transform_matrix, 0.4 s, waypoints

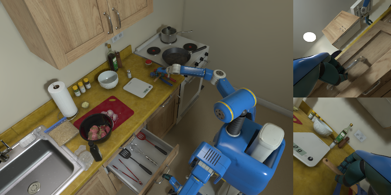R 786 -266 367, 32 0 -95, 95 0 32, 12, tips 15 32 124, 21 59 125, 4 60 125. L 308 292 32, 90 1 -43, -43 -1 -90, 0, tips 15 -42 123, 21 -51 126, 4 -47 122. Base. Camera 0 738 1513, 46 -49 -74, -77 -64 -6
right matrix: -0.003 0.948 0.320 0.786 1.000 0.003 0.002 -0.266 0.001 0.320 -0.948 0.367; gripper: 0.012; thumb: 0.015 0.032 0.124; index: 0.021 0.059 0.125; middle: 0.004 0.060 0.125
left matrix: 0.011 -0.433 0.901 0.308 -1.000 -0.014 0.005 0.292 0.011 -0.901 -0.433 0.032; gripper: 0.000; thumb: 0.015 -0.042 0.123; index: 0.021 -0.051 0.126; middle: 0.004 -0.047 0.122
base: 0.000 0.000 0.000

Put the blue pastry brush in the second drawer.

right matrix: -0.004 0.947 0.321 0.784 1.000 0.003 0.002 -0.264 0.000 0.321 -0.947 0.369; gripper: 0.000; thumb: 0.016 0.044 0.121; index: 0.021 0.052 0.123; middle: 0.004 0.055 0.123
left matrix: 0.012 -0.435 0.901 0.307 -1.000 -0.008 0.009 0.294 0.003 -0.901 -0.435 0.031; thumb: 0.018 -0.072 0.108; index: 0.018 -0.022 0.109; middle: 0.005 -0.040 0.117
